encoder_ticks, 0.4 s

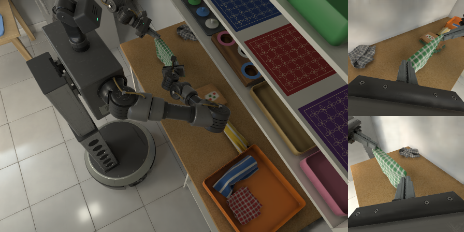R joints 76 41 -114 135 8 -53 61, 469 -62 1034, 62 62 -48, 77 -59 23, 2. L joints 69 60 -94 130 -14 -27 71, 493 155 1035, 55 -66 -51, -81 -58 -11, 2. Torso joints 817. Base. Camera -63 -752 2175, 27 35 -90, 82 -57 2
2918,2517,752,3588,2139,1446,2747,2,2831,2729,977,3533,1894,1746,2856,2,817,0,0,2048

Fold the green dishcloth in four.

2969,2472,697,3602,2029,1418,2830,0,2835,2721,956,3564,1830,1691,2827,0,817,0,0,2048
